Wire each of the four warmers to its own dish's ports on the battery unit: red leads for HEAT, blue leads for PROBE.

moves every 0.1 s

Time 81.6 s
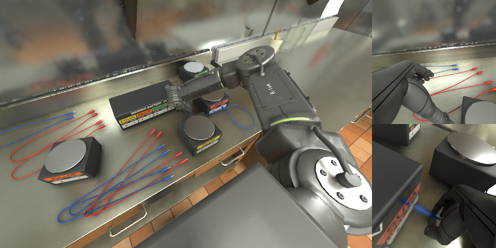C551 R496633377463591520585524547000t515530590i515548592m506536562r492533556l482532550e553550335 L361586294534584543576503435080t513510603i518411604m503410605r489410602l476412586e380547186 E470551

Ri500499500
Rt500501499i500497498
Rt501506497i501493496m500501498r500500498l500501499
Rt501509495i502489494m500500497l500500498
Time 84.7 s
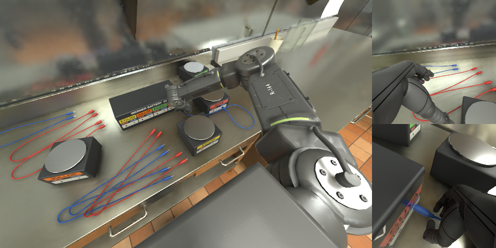C551 R496633378463591520585524547008t514524591i515554591m506536562r492533555l482533549e553551335 L361586294534584543576503435080t513510603i518411604m503410605r489410602l476412586e380547186 E470551

R507481494
R508473490e513485498
R509465488e516481497
R508462488e516479496
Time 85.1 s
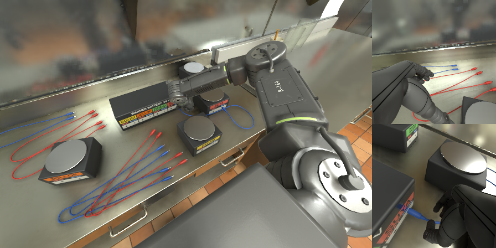C551 R498625375463591521585524547008t514525591i515554591m506536562r492534556l482533550e558547335 L361587294534584543576503435080t513510603i518411604m503410605r489410602l476412586e380548186 E470551

R506471491e513483496
R504483495
hold
hold
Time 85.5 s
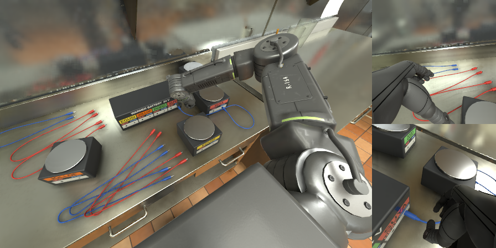C551 R499619373463591520585524547008t514525591i515554591m506536562r492534556l482533550e561543334 L361586294534584543576503435080t513510603i518411604m503410605r489410602l476412586e380547186 E470551

hold
hold
R502485500500499500500t500499500i500501500
R504471500500497500500
R510458503500489499500
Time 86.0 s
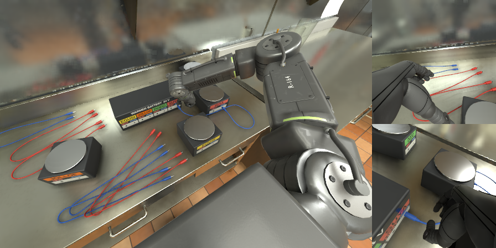C551 R499617374463591520585524548009t514524591i515555592m506536562r492534556l482533550e562541333 L361586294534584543576503435080t513510603i518411604m503410605r489410602l476412586e380547186 E470551

R517454505499481498500
R520461507500477497500
R520472506500478497500e530490488
R514484504500485498500
